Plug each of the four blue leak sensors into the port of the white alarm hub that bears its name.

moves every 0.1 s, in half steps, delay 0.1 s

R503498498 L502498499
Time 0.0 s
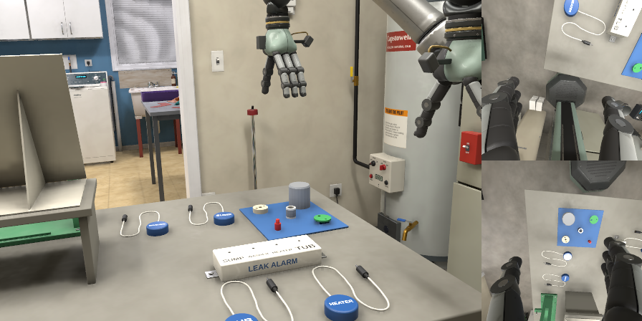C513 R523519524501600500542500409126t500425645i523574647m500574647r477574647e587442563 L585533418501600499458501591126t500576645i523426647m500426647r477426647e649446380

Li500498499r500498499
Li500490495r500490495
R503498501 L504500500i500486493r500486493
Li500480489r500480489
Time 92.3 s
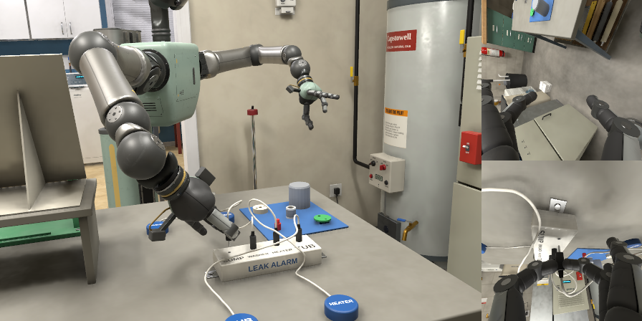C513 R489579438554575539444498583006t500485629i523577646m500509632r477577645e419493486 L564552627516571432461568562080t500550645i523397629m500452646r477397629e515495744

R497512506
R498514504
R499512503
R498506504
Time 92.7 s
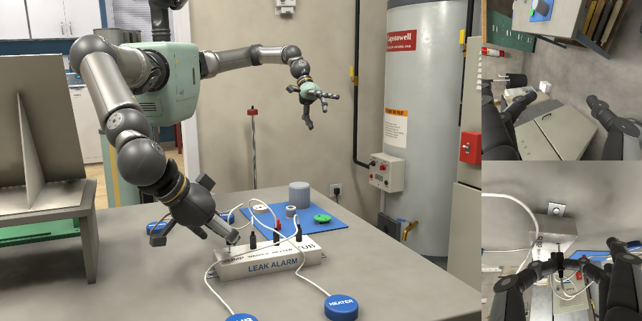C513 R489583439554574539444498583006t500485629i523577646m500509632r477577645e420496486 L564552627516571432461568562080t500550645i523397629m500452646r477397629e515495744

R498500504
Rt500514491i500501499m500476481
Rt500516489m500473478
Rt500519486m500471473
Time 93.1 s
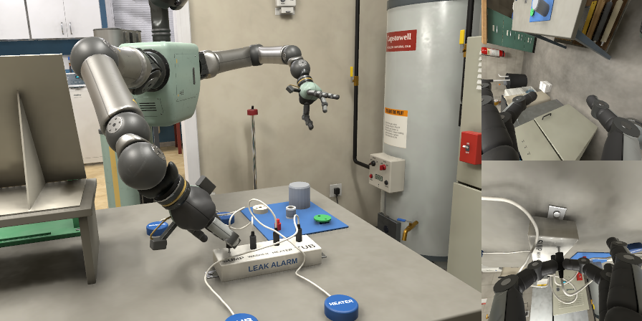C513 R489583439554574539444498583006t500485629i523577645m500509632r477577645e420496486 L564552627516571432461568562080t500550645i523397629m500452646r477397629e515495744

Rt500521484m500468469
Rt500523482m500466465
R498500504t500523481m500465463
R498504504
R498508504
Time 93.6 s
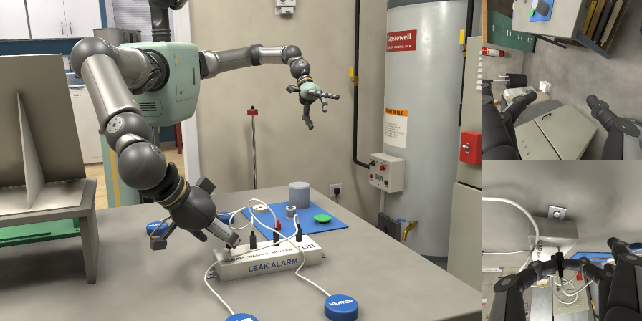C513 R489583439554574539444498583006t500485629i523578645m500509632r477577645e420496486 L564552627516571432461568562080t500550645i523397629m500452646r477397629e515495744

R497510502
R495512503
R495512503
R495514503
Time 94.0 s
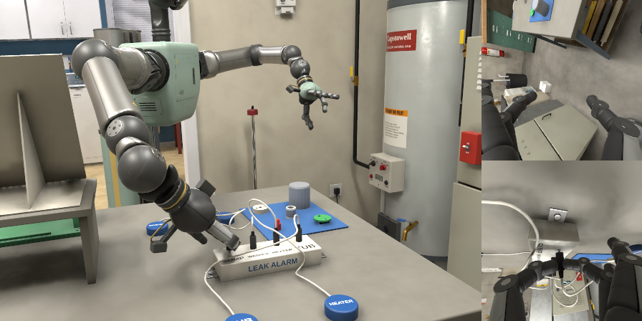C513 R489584439555574539443498582006t500486629i523578645m500509632r477577645e420498486 L564552628516571432461568562080t500550645i523397629m500452646r477397629e515495744

R495516503
R495518503
hold
hold
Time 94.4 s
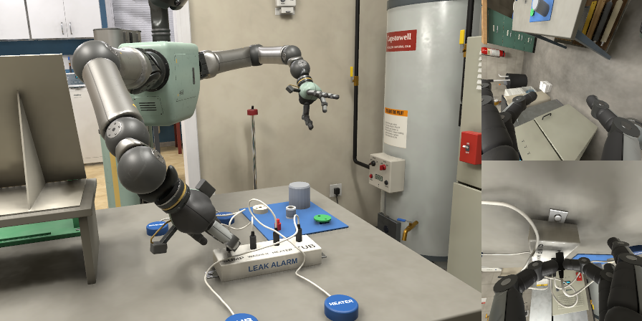C513 R489585439555574539443499582006t500486628i523578645m500509631r477577645e421498486 L564552628516571431461568562080t500550645i523397629m500452646r477397629e515495743

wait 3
R495510503t500513492m500478485
R495504503t500500501m500499500
R498500504t500499500
R500494504m500501500
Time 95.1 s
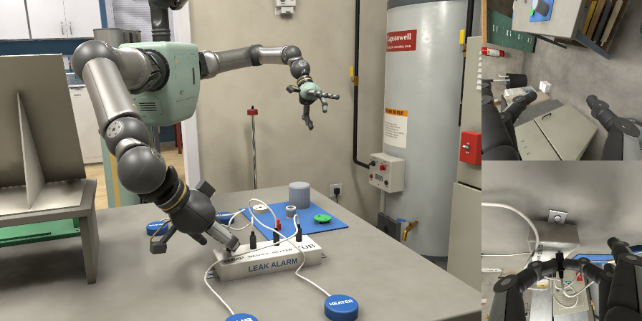C513 R489585438554574539444498583006t500485629i523578645m500509632r477577645e420498486 L564552627516571432461568562080t500550645i523397629m500452646r477397629e515495743

R500486504t500499499m500502500
R501482506t500498500i500502499m500502500r500502499
R503480505497500499500t500495500i500503499m500506500r500503499
R503480505t500494500i500512494m500507499r500514493
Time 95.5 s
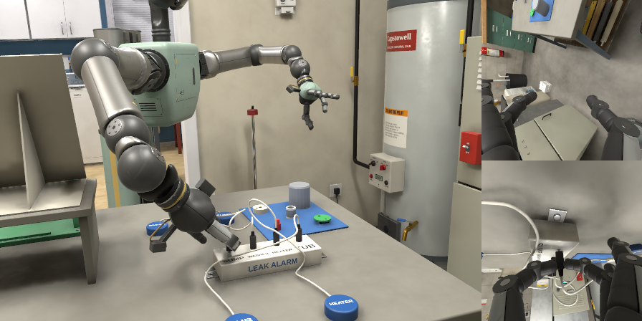C513 R489583439554574539444498583010t500483628i523579644m500511632r477578644e420496486 L564552627516571432461568562080t500550645i523397629m500452646r477397629e515495744

R502482508496500498500t500497500i500514492m500505499r500517491
R501488506t500500501i500513492r500516490
Rt500502501i500513491r500511492
Ri500510492
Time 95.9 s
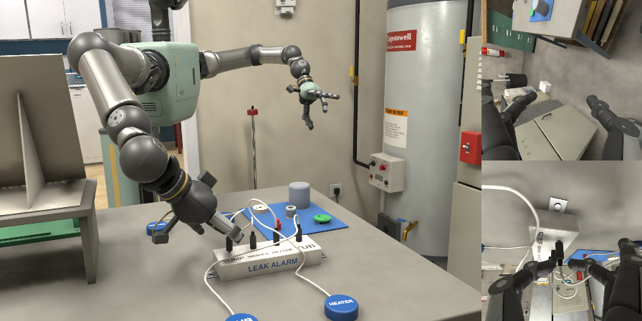C513 R490581439555574538444500583019t500480629i523593636m500517631r477597634e418493486 L564552627516571432461568562080t500550645i523397629m500452646r477397629e515495744

Rr500504497
Rt500501500i500502498r500503497
Ri500502498r500503497
hold
Rt500502500i500504496m500498500
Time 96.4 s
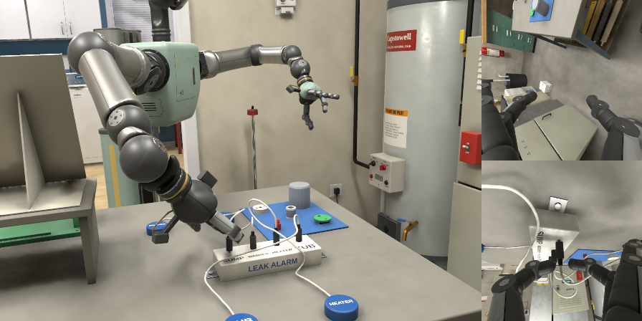C513 R490581439555574538444500583017t500482629i523598633m500517631r477599632e418493486 L564552627516571432461568562080t500550645i523397629m500452646r477397629e515495744

Rt500505500m500495500
R500498504m500495500
Rt500504500m500495500
Rt500504500m500495500
Rt500504500m500495500
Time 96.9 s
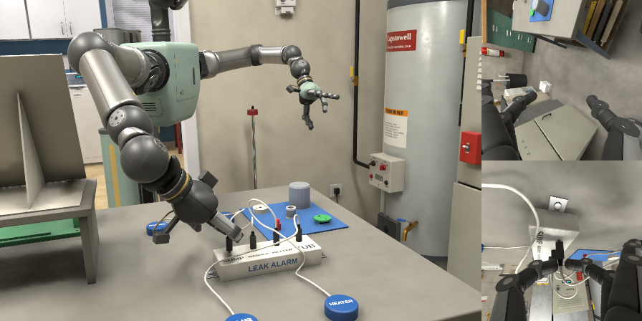C513 R491581439555574538444500583006t500487630i523598633m500511631r477599632e419494486 L564552627516571432461568562080t500550645i523397629m500452646r477397629e515495744

Rt500501500m500495500
Rt500504497i500504496m500493496r500503497
Rt500513490i500502498m500479484r500500499
R497502502t500520485i500498501m500472476r500497503
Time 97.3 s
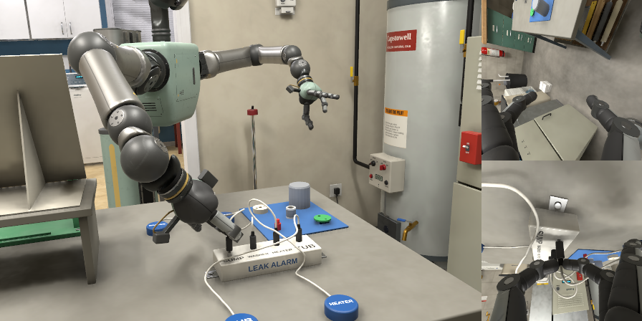C513 R491581440555574538444500583000t500488629i523597634m500506629r477598633e419494486 L564552627516571432461568562080t500550645i523397629m500452646r477397629e515495744

R496506500t500516489i500495504m500479484r500494505
R490510499t500511494i500495504m500484489r500494505
R488514500t500513492i500497502m500480485r500494504
R488516500t500516490i500498502m500477481r500496503
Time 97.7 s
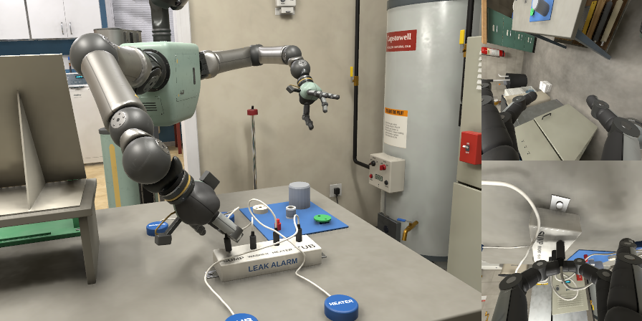C513 R491582439555574538443501582000t500492627i523591639m500503628r477591639e420495486 L564552628516571431461568562080t500550645i523397629m500452646r477397629e515495744

R487518498t500518487m500474477r500497502
R487522498t500520485i500499501m500471473r500497502
R486524499t500521483m500469469r500499501
Rr500499501
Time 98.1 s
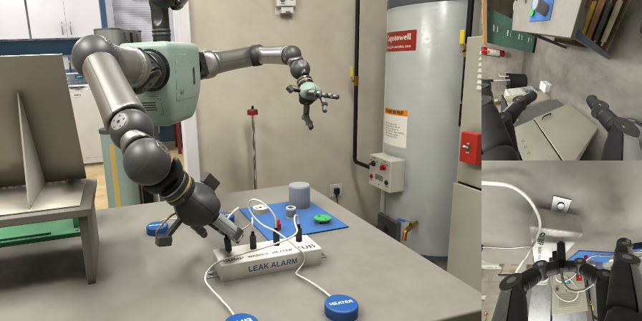C513 R492582439555574537443501582000t500492626i523589640m500503628r477588640e420496486 L564552628516571431461568562080t500550645i523397629m500452646r477397629e515495744

hold
Rr500500499
Rr500501499
Rr500499500
Rr500495503
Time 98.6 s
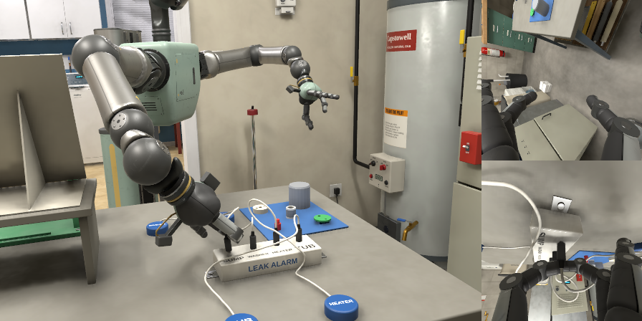C513 R492582439555575537443501582000t500492626i523589640m500503628r477588640e420496486 L564552628516571431461568562080t500550645i523397629m500452646r477397629e515495744

hold
Rr500495502
Rr500498501
R481526499r500498501
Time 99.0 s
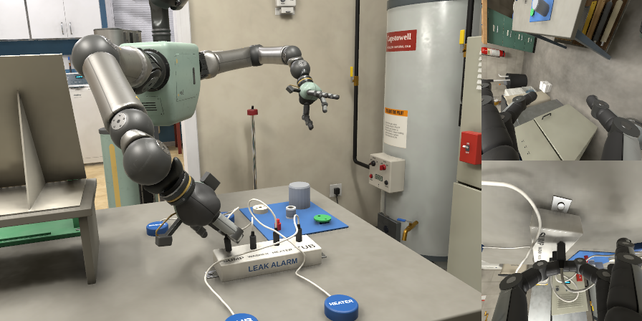C513 R492582439555575537443501582000t500492626i523589640m500503628r477582643e420496486 L564552628516571431461568562080t500550645i523397629m500452646r477397629e515495744

R480528497r500497501
R481528499r500498501
Rr500498501
R481528499r500498501
R479528500
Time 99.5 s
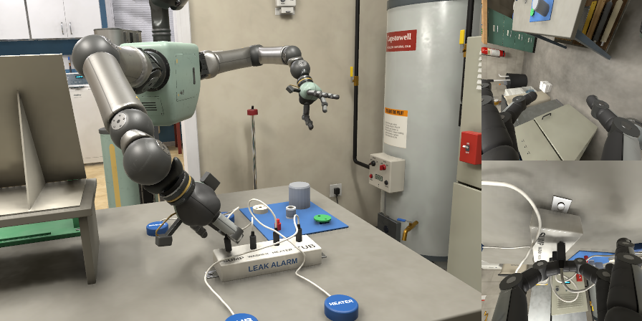C513 R492582439555575537443502582000t500492626i523589640m500503628r477579645e420496486 L564552628516571431461568562080t500550645i523397629m500452646r477397629e515495744

R478528498r500499500
R479528496
hold
R482528496
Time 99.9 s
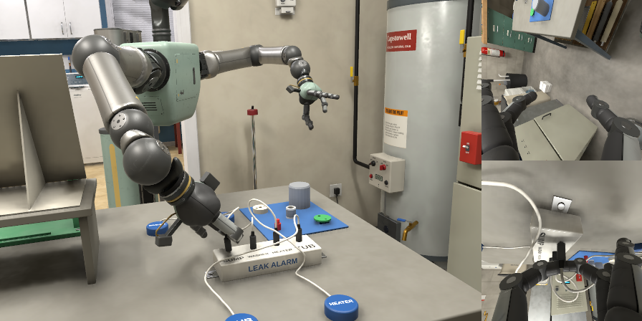C513 R492582439555575537443502582000t500493626i523589640m500503628r477578645e421496486 L564552628516571431461568562080t500550645i523397629m500452646r477397629e515495744

hold
R480528497
hold
hold
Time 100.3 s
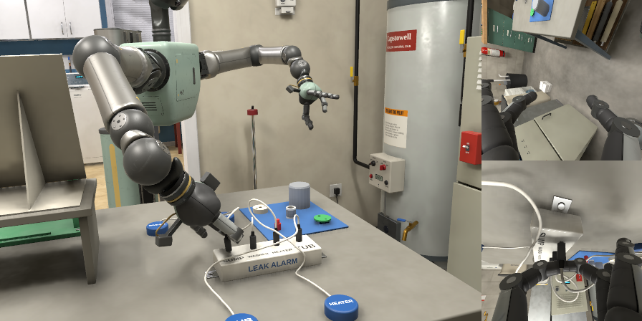C513 R492582439555575537443502582000t500493626i523589640m500503628r477578645e421496486 L564552628516571431461568562080t500550645i523397629m500452646r477397629e515495743

hold
hold
hold
R477530497
R476532498
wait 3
R476532498
R475532496
hold
R476534495
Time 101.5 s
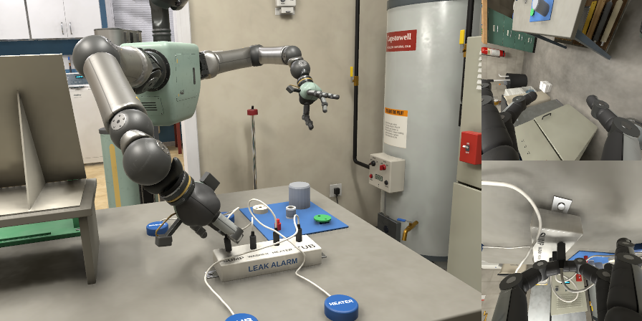C513 R492582439555575537443502582000t500492626i523589640m500503628r477578645e420496486 L564552628516571431461568561080t500550645i523397629m500452646r477397629e515495744

hold
hold
hold
hold
R475532496
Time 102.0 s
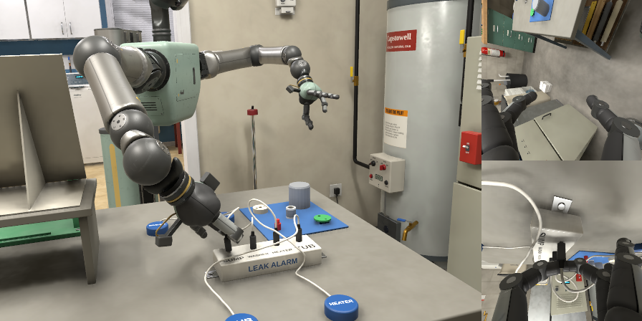C513 R492582439555575537443502582000t500493626i523589640m500503628r477578645e421496486 L564552628516571431461568561080t500550645i523397629m500452646r477397629e515495743

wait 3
R473534497
R472534495
hold
R473534497
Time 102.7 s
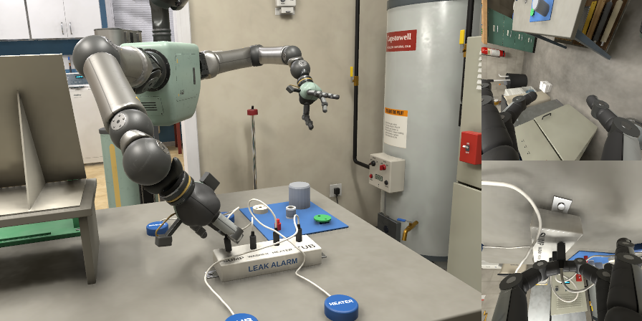C513 R492582439555575537442502582000t500492626i523589640m500503628r477578645e421496486 L564552628516571431461568561080t500550645i523397629m500452646r477397629e515495743

hold
R470534496
hold
R471534493
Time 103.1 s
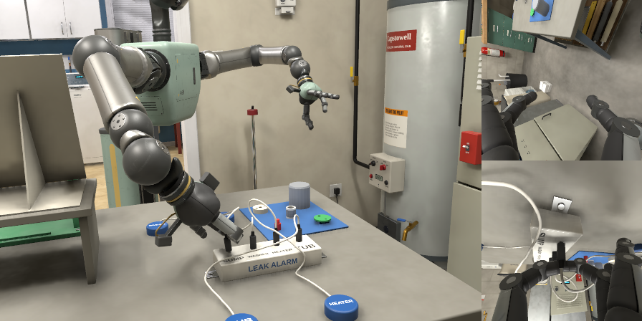C513 R491582439555575537442502582000t500492626i523589640m500503628r477578645e420496486 L564552628516571431461568562080t500550645i523397629m500452646r477397629e515495743

hold
R474534494
hold
R472534495
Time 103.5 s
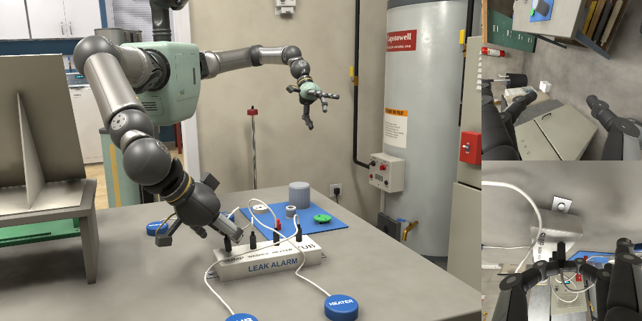C513 R491582439555575537442502582000t500492626i523589640m500503628r477578645e421496486 L564552628516571431461568561080t500550645i523397629m500452646r477397629e515495743

hold
hold
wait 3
R480522497t500519486i500501499m500472474r500502499
R488510500t500508494i500506496m500486488r500512494
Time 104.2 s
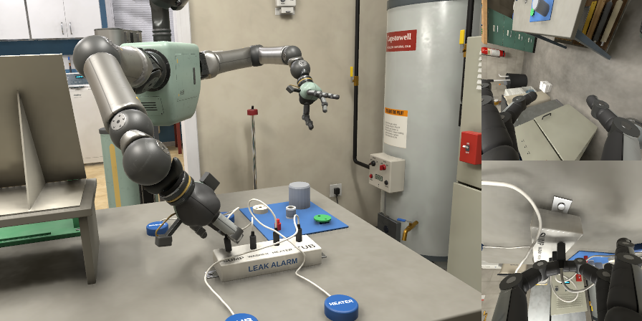C513 R491582439555575537443502582000t500492626i523589640m500503628r477578645e420496486 L564552628516571431461568562080t500550645i523397629m500452646r477397629e515495743

R492502502t500495501i500510492m500505500r500514492
R494498501t500489503i500511491m500513503r500517489
R492496502r500514490
Ri500506495m500511502r500510492
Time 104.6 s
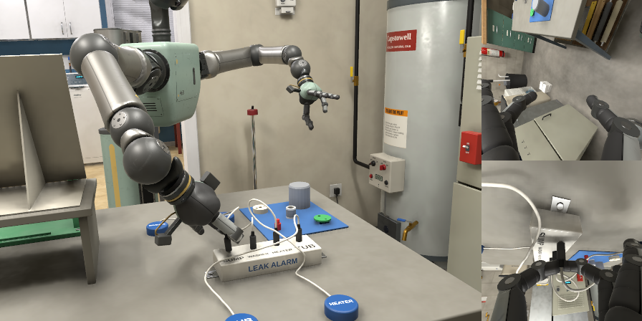C513 R491582439555575537444500583006t500487628i523598633m500510630r477594636e419494486 L564552627516571432461568562080t500550645i523397629m500452646r477397629e515495743

R496494505t500497500r500506495
R495492503m500502500
R494492501
R494496501m500499500
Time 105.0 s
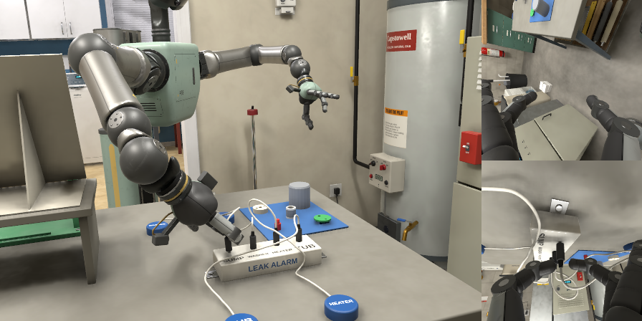C513 R490581439555574538444500583018t500482628i523603629m500518631r477602629e419494486 L564552627516571432461568562080t500550645i523397629m500452646r477397629e515495744

R495498503
hold
hold
Rt500501501m500498500
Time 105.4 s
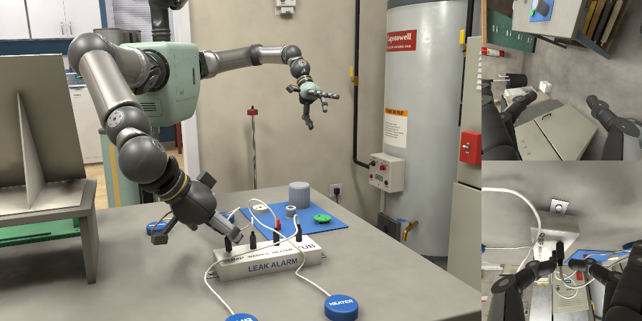C513 R490581439555574538444500583017t500482629i523603629m500517631r477602629e419494486 L564552627516571432461568562080t500550645i523397629m500452646r477397629e515495744

R498498505t500505501m500495500
Rt500505500m500495500
Rm500495500
Rt500504500m500495500
Rm500495500
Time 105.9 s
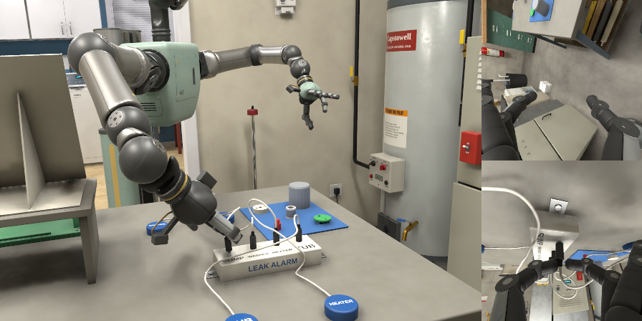C513 R490581439555574538444500583007t500486629i523603629m500511631r477602629e419494486 L564552627516571432461568562080t500550645i523397629m500452646r477397629e515495744

Rt500504500m500495500
Rt500500499m500499499
R497502502t500509493i500498502m500485489r500497502
R495508503t500517486i500495504m500473476r500494505
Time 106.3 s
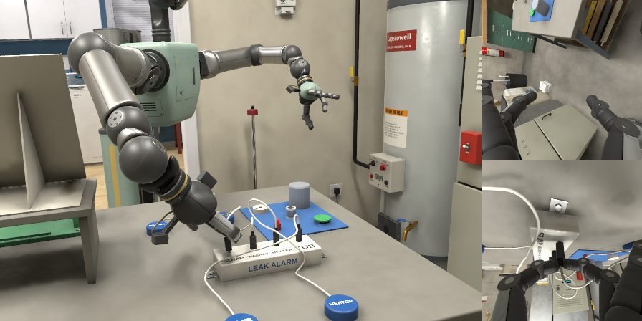C513 R490581439555574538444500583003t500488629i523603629m500509631r477602629e419494486 L564552627516571432461568562080t500550645i523397629m500452646r477397629e515495744

R495512503t500524480i500494505m500466466r500494505
R490514499t500522482i500494505m500470471r500494505
R486516499t500521485i500494505r500494505
R486520499t500521484i500494505m500470471r500493505
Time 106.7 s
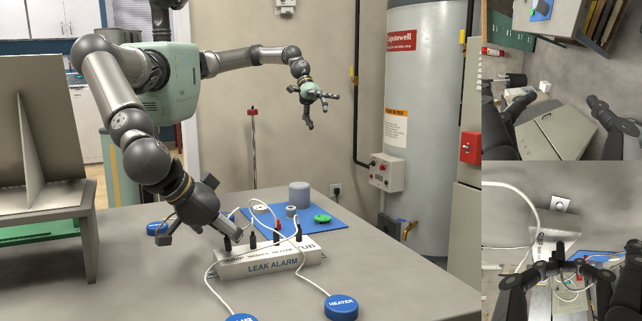C513 R491582439555574538443501582000t500492626i523597634m500503628r477595635e420495486 L564552628516571431461568562080t500550645i523397629m500452646r477397629e515495744

R485524497i500493505r500493504
R483526498m500469470r500493504
R483526498r500493504
Ri500497502r500493504
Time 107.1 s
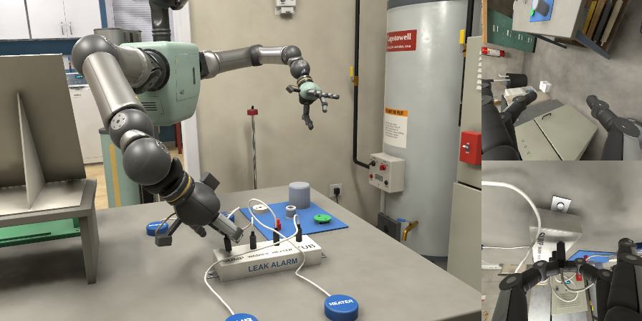C513 R491582439555575537443501582000t500493626i523589640m500503628r477587640e420496486 L564552628516571431461568562080t500550645i523397629m500452646r477397629e515495744

Ri500497502r500493504
hold
Rr500496502
hold
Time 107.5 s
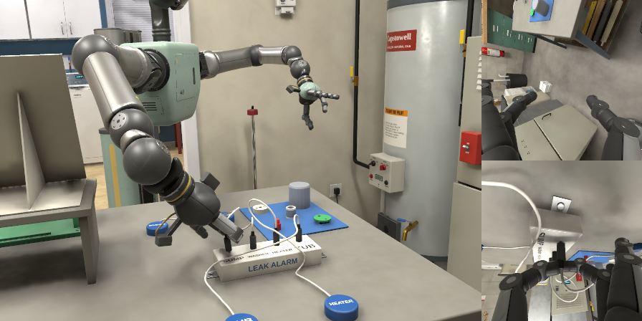C513 R492582439555575537443501582000t500493626i523586642m500503628r477578645e420496486 L564552628516571431461568562080t500550645i523397629m500452646r477397629e515495744

Rr500499500
Rr500499500
hold
R480528497
R477530497
hold
R480530497
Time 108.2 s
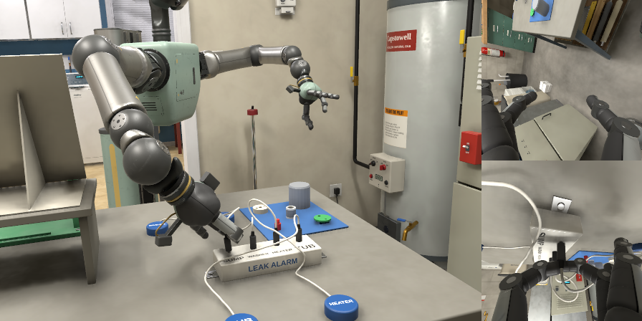C513 R491582439555575537443502582000t500493626i523586642m500503628r477577645e420496486 L564552628516571431461568562080t500550645i523397629m500452646r477397629e515495744

R478530498
R476530498
hold
R476530495
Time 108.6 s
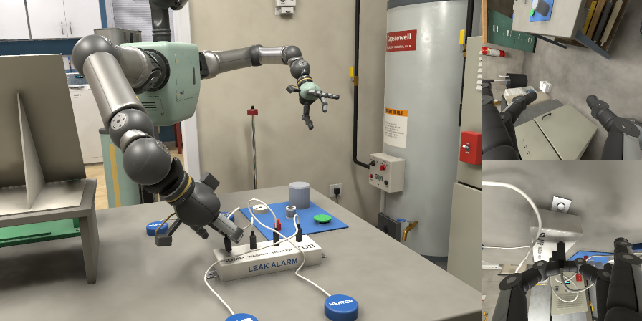C513 R491582439555575537443502582000t500493626i523586642m500503628r477577645e420496486 L564552628516571431461568562080t500550645i523397629m500452646r477397629e515495744

R478530494
R479530496
hold
hold
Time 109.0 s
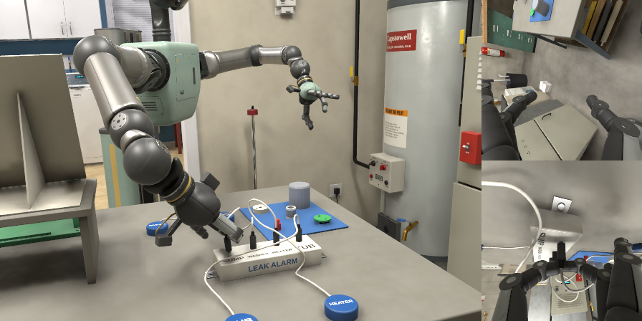C513 R492582439555575537443502582000t500493626i523586642m500503628r477577645e421496486 L564552628516571431461568562080t500550645i523397629m500452646r477397629e515495743

R477530497
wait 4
R475532496
R474532494
hold
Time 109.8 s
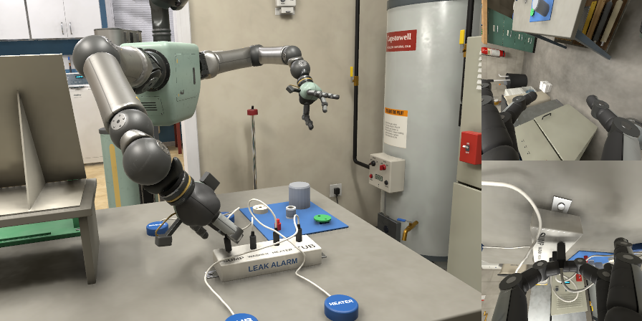C513 R491582439555575537443502582000t500493626i523586642m500503628r477577645e421496486 L564552628516571431461568561080t500550645i523397629m500452646r477397629e515495743

R475534496
hold
R472532495
hold
R471534493
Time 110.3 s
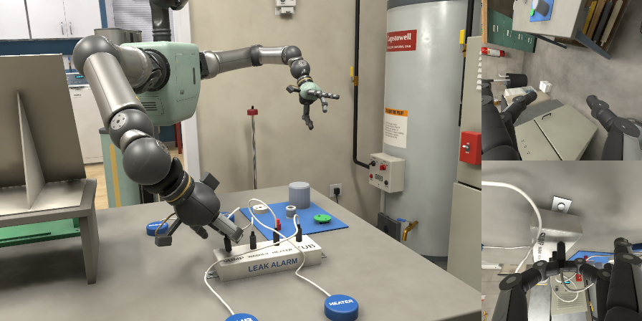C513 R491582439555575537443502582000t500493626i523586642m500503628r477577645e420496486 L564552628516571431461568562080t500550645i523397629m500452646r477397629e515495743

R473534492
R475534493
hold
R474534494
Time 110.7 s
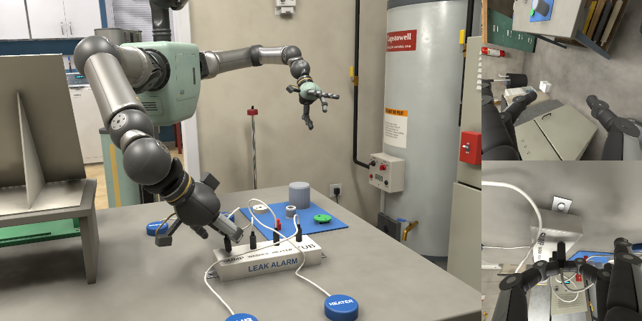C513 R491582439555575537442502582000t500493626i523586642m500503628r477577645e421496486 L564552629516571431461568561080t500550645i523397629m500452646r477397629e515495743

hold
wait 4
R471534493
R468534493
hold
